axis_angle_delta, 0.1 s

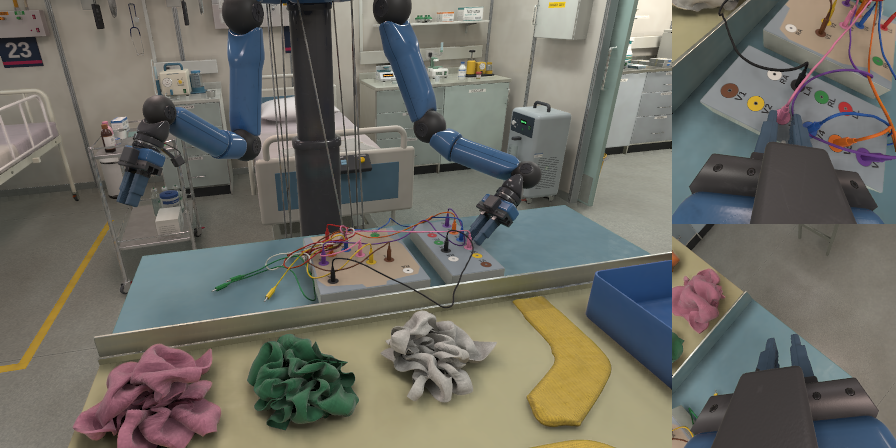R 432 -531 254, 45 -40 -80, -66 -75 0, 21. L 490 326 69, 23 -73 -65, -95 -31 1, 20. Base. Camera 1483 -239 630, -89 17 -42, 20 98 -3

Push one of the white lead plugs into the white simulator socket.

right position: 0.0 0.0 0.0
left position: -0.5 1.3 1.7; rotation: 0.63 0.71 -0.31 1.6
base: 0.0 0.0 0.0
